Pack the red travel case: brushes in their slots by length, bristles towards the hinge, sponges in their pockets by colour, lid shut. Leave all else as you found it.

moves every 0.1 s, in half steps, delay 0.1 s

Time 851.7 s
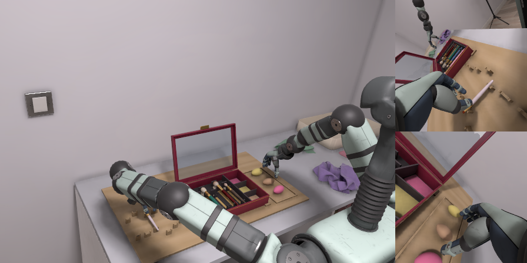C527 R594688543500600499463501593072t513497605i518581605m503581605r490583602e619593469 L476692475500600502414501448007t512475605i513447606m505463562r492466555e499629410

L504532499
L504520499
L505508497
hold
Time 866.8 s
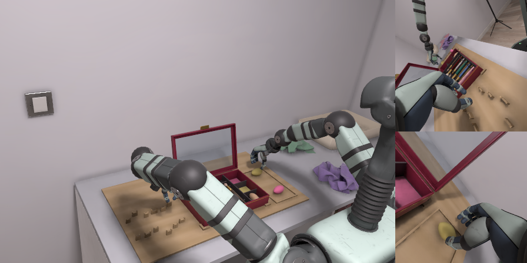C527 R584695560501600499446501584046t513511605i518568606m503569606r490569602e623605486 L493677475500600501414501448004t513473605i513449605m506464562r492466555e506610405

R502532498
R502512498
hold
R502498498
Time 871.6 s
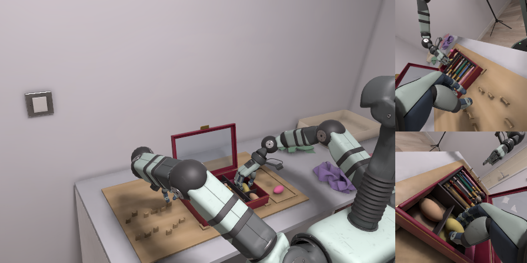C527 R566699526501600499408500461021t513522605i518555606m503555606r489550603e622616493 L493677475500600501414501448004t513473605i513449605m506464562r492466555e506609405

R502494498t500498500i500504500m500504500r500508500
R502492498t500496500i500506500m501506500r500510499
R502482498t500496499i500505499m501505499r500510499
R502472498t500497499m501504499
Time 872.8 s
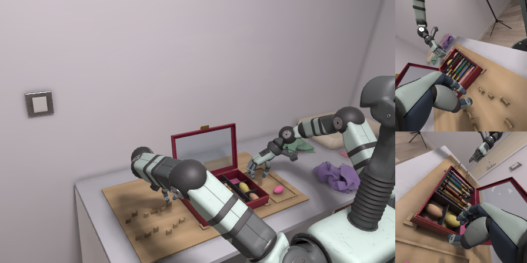C527 R580686528501600499401500488034t513516605i518562605m504562606r489562602e631599484 L493677475501600501414501448004t513473605i513449605m506464562r492466555e506609405

R568500507500580498500
R560500506500580500500
R552504505502576500500
R542506502502566500500
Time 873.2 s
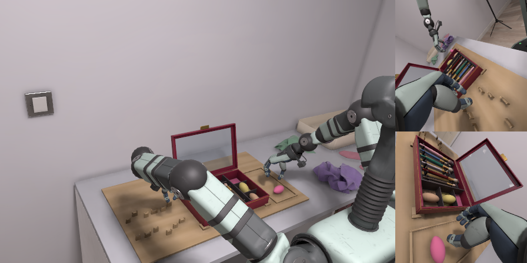C527 R595686529501600499412501547034t513516605i518562605m504562606r489562602e633589473 L493677475500600501414501448004t513473605i513449605m506464562r492466555e506610405

R530506502500548500500
R518506500500530498500
R508504499500514498500
R502500498500504500500
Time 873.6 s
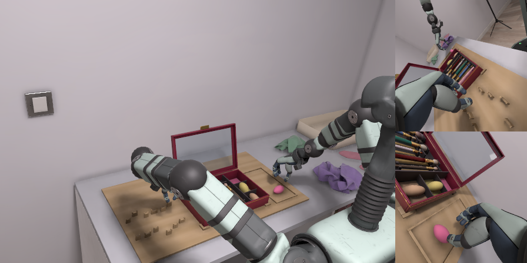C527 R602687530501600500436501577034t513516605i518562605m504562606r489562602e629587467 L493677475500600501414501448004t513473605i513449605m506464562r492466555e506610405

hold
hold
R502510500500502500500t500498500i500503500m500503500r500503500
R502526500t500494500i500506500m500506500r500506500
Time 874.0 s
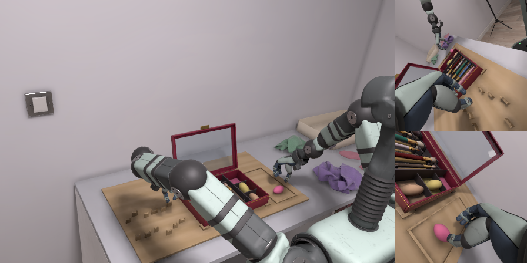C527 R602688530501600500437501578034t513516605i518562605m504562606r489563602e629587467 L493677475500600501414501448004t513473605i513449605m506464562r492466555e506610405

R502546500500502500500
R502560498
R502552498
R502534498
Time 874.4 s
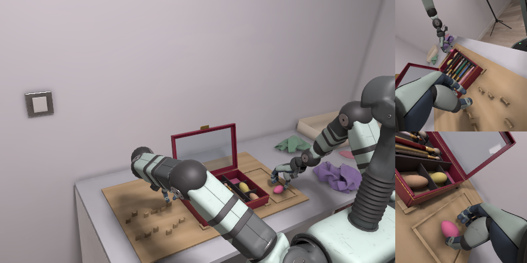C527 R602698530501600499438501579045t513511605i518568605m504568606r489568602e626591472 L493677475500600501414501448004t513473605i513449605m506464562r492466555e506610405

R502514498500500502500
hold
hold
hold
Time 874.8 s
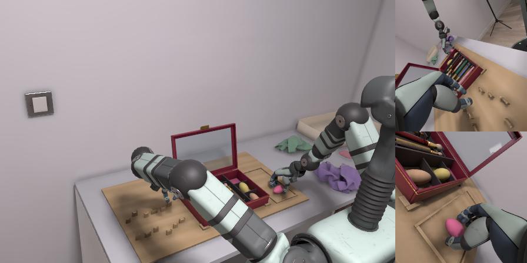C527 R602701530500600499438501579045t512511605i518568605m504568606r489568602e626594476 L493677475500600501414501448004t513473605i513449605m506464562r492466555e506610405

R502500500t500503500i500498500m500498500r500498500
R502502500t500507500i500495500m500494500r500495500
Rt500510500i500491500m500491500r500492500
R502500498t500511500i500489500m500489500r500490500
R502500498t500505500i500495500m500494500r500495500
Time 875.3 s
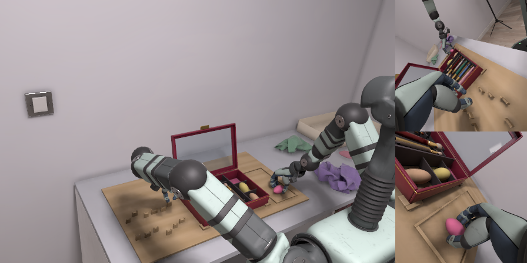C527 R602702530500600499438501579035t513516605i518563605m504563606r489564602e626594476 L493677475500600501414501448004t513473605i513449605m506464562r492466555e506610405

R502498498t500505500i500495500m500495500r500496500
R502486498t500506498i499497499m500498499r500494500
R502470498t501511497i499494498m500496498r500493500
R502450498t501514496i499493498m500495498r500494500e502478468
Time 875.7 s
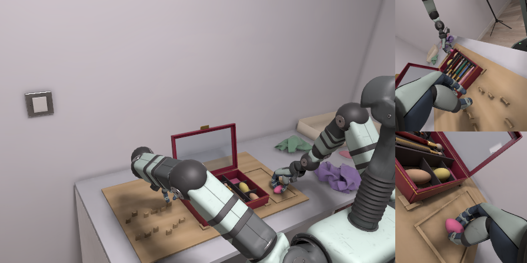C527 R602701530500600499438501579023t513521605i518557606m504557606r489557602e626593475 L493677475500600501414501448004t513473605i513449605m506464562r492466555e506610405

R498436498500496500500
R482442502500490500500
R460458509500482500500t500507498
R429478515500466500500r500499500
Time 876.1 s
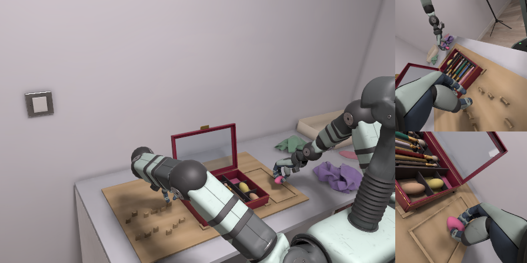C527 R601689530500600499436501577013t513528603i517554605m503554605r489551602e627588468 L493677474500600501414501448004t513473605i513449605m506464562r492466555e506610405

R405492519500448500500t500505499
R396498520498432500500t500504500i500497500
R400500521498422502500t500503500m500499500r500499500
R411500518500416502500t500502500i500498500r500498500
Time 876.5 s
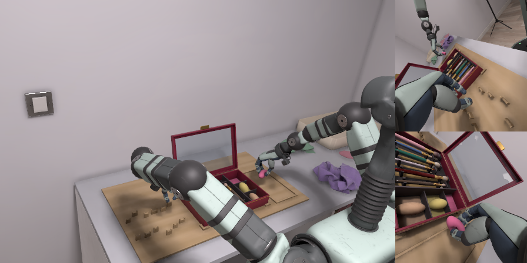C527 R581686534501600499412502548014t513528604i517553605m503554605r489551602e625594475 L493677475500600501414501448004t513473605i513449605m506464562r492466555e506610405

R421502513500416502500m500498500r500497500
R436506509500424502500t500502500e503606579
R448510509502434502500t499501500e506618572
R464510509502450502500e501614553
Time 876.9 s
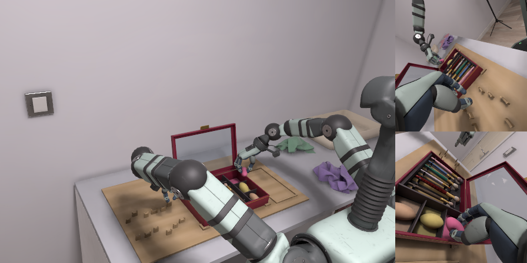C527 R564687538501600498401501489016t513526605i517554605m503554605r489549602e625613492 L493677475500600501414501448004t513473605i513449605m506464562r492466555e506609405

R481510505500466502500e495598534
R494504501500480502500
R500502498
hold
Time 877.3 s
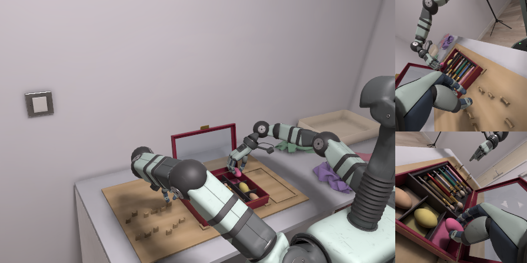C527 R558690540501600499408500461018t513524605i517554605m503554605r489548602e625631500 L493677475500600501414501448004t513473605i513449605m506464562r492466555e506609405

hold
Rt500503499
R503498496i500499500
hold
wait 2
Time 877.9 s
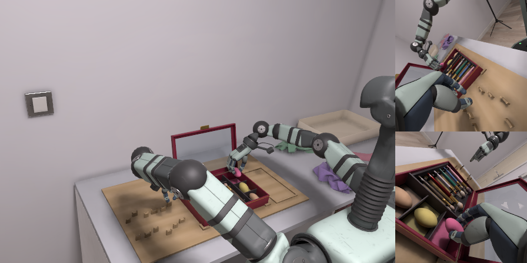C527 R558690540500600499408500461018t513523605i517554606m503554605r489548602e625632500 L493677475500600501414501448004t513473605i513449605m506464562r492466555e506610405

hold
hold
R503498494
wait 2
R503508496
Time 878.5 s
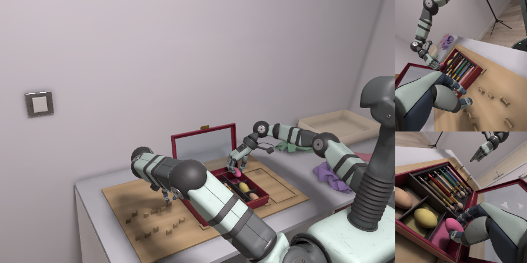C527 R558689539500600499408500461018t513523605i517554606m503554605r489548602e624631500 L493677475500600501414501448004t513473605i513449605m506464562r492466555e506610405

R502520498
R502534498502500498500
R502542498
R502534498
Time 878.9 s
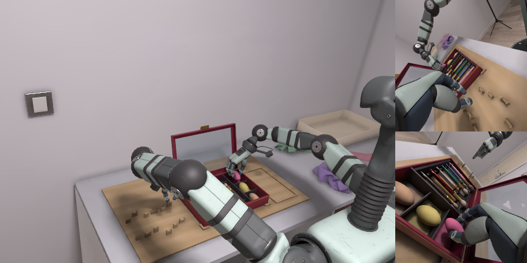C527 R558695540501600499408501461018t513523605i517554606m503554605r489548602e624633500 L493677475500600501414501448004t513473605i513449605m506464562r492466555e506610405

R502522498
R503510496
hold
hold
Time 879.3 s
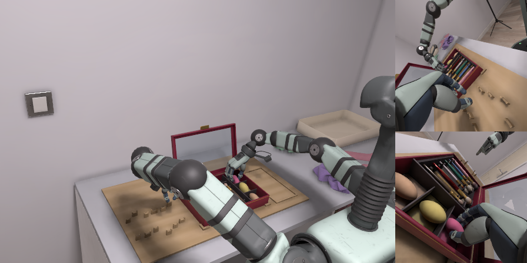C527 R558700540501600500408501461018t513523605i517554606m503554605r489548602e623636501 L493677475500600501414501448004t513473605i513449605m506464562r492466555e506610405

hold
Rt500502500m500499500r500501500
R503496496t500499500i500502500m500503500r500506500
R503494496t500495500i500506500m500507500r500508500
R503490496t500494499i500507500m500507500r500512500
R505482497t500495499i500506500m500506500r500510500
R505470497m500503500r501510500
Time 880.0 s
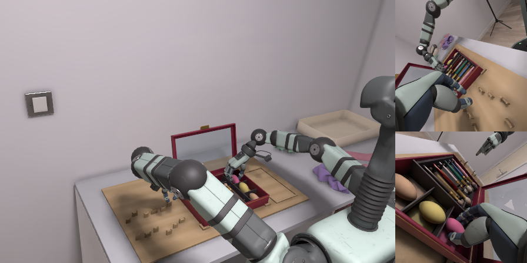C527 R558699540501600500408501461029t513519605i517560606m503560606r489556602e623636500 L493677475500600501414501448004t513473605i513449605m506464562r492466555e506610405

R503448496t500499500i500501500r500504500
R503434496r500501500
R503442496r500499500
R505462497r500499500
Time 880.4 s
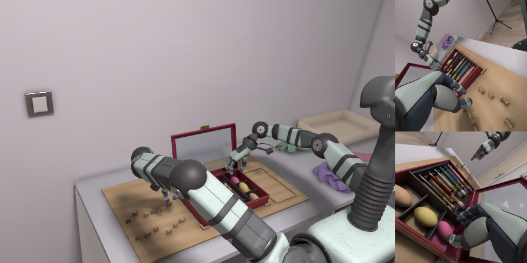C527 R558689540501600500408501461034t513516605i517563606m503563606r489564602e624631500 L493677475500600501414501448004t513473605i513449605m506464562r492466555e506610405

R505480497r500499500
hold
hold
hold
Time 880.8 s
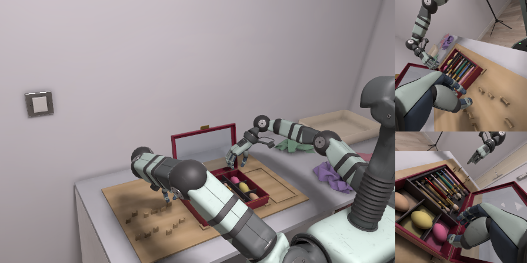C527 R558683540501600500408501461034t513516605i517562606m503563606r489563602e625629500 L493677475500600501414501448004t513473605i513449605m506464562r492466555e506610405

R497488494500506502500t500497500i500503500m500503500r500503500 Lt499503499i499497500
R487474492501514506500t500494500i500506500m500506500r500507500 Lt499507499i499493500
R471452490503526510500t500490500i500509500m500509500r500510500 Lt500510500i500490500
R459430486502538514500t500489500i500511500m500510500r500511500 Lt500512500i500489500
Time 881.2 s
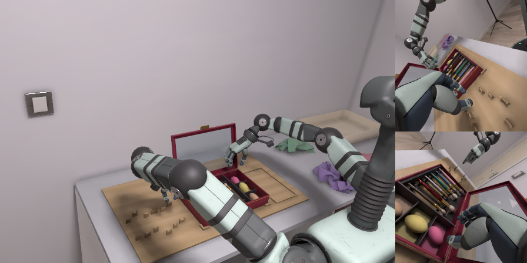C527 R555680539498600500405498468042t513513605i517566606m503567606r489567602e625626498 L493677475500600501414501448010t512477604i512444605m506464562r492466555e506610405

R448408483504550519500 Lt500512500i500489500
R438396481505558523500 Lt500512500i500489500
R436392483505560523500 Lt500512500i500488500
R437398485503558523500 Lt500512500i500488500
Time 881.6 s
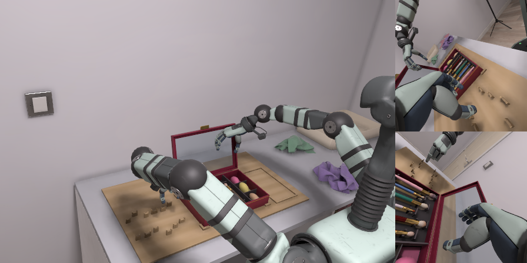C527 R542660537485599506401485506060t513503605i517576606m503575606r489576602e623606487 L493677474500600501414501448031t512491604i513431605m506464562r492466555e506609405

R440414494503550521500 Lt500512500i500489500
R446432509504544517500 Lt500511500i500491500
R452456530504540515500 Lt500510499i500490499
R455478546502536514500
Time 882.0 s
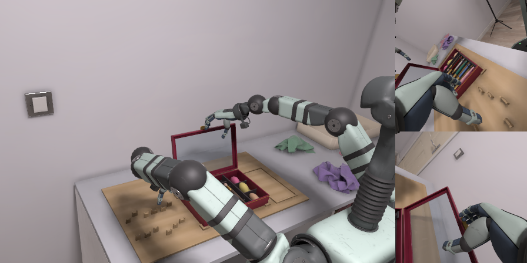C527 R529642537475596515413471541060t513503605i517576606m503575606r489576602e617597474 L493677474500600501414501448053t512506605i512416605m506464562r492466555e506610405

R463498551502532512500
R474514545503526510500
R489536525503516506500
R499552506 Lt500501500
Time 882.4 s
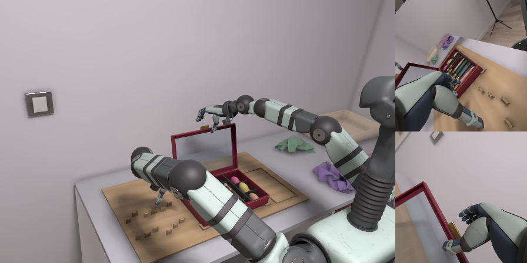C527 R521644548472593522427464558060t513503605i517576606m503575606r489576602e609606475 L493678475501600501414501448059t512510603i513413605m506464562r492466555e506610405

R506546497
R507534495
R505518497
hold
